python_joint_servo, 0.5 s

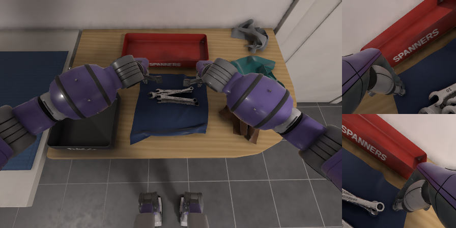R joints 50 31 -53 100 8 -68 55, 511 -108 16, 3 1 -100, 100 0 3, 0, tips 14 41 126, 17 50 125, 6 45 63, -10 43 56. L joints 60 32 -65 97 11 -66 64, 524 98 16, 4 0 -100, -100 0 -4, 0, tips 14 -43 125, 17 -52 126, 6 -45 63, -10 -43 55. Torso joints 447. Base. Head 0 66. Camera 138 0 558, 41 0 -91, 0 -100 0
right.servo_j([0.881, 0.535, -0.917, 1.741, 0.145, -1.182, 0.966])
right.gripper.move(0.000)
right.move_thumb(0.014, 0.041, 0.126)
right.move_index(0.017, 0.050, 0.125)
right.move_middle(0.006, 0.045, 0.063)
right.move_ring(-0.010, 0.043, 0.056)
left.servo_j([1.051, 0.566, -1.132, 1.686, 0.199, -1.147, 1.116])
left.gripper.move(0.000)
left.move_thumb(0.014, -0.043, 0.125)
left.move_index(0.017, -0.052, 0.126)
left.move_middle(0.006, -0.045, 0.063)
left.move_ring(-0.010, -0.043, 0.055)
torso.move(0.447)
base.move(0.000, 0.000, 0.000)
head.move(-0.001, 1.153)

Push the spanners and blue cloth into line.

right.servo_j([0.880, 0.534, -0.918, 1.733, 0.142, -1.177, 0.966])
right.move_thumb(0.017, 0.060, 0.118)
right.move_index(0.020, 0.034, 0.118)
right.move_ring(-0.010, 0.042, 0.056)
left.servo_j([1.050, 0.565, -1.133, 1.679, 0.198, -1.144, 1.116])
left.move_thumb(0.017, -0.063, 0.119)
left.move_index(0.019, -0.036, 0.120)
left.move_ring(-0.010, -0.043, 0.056)
head.move(-0.001, 1.150)
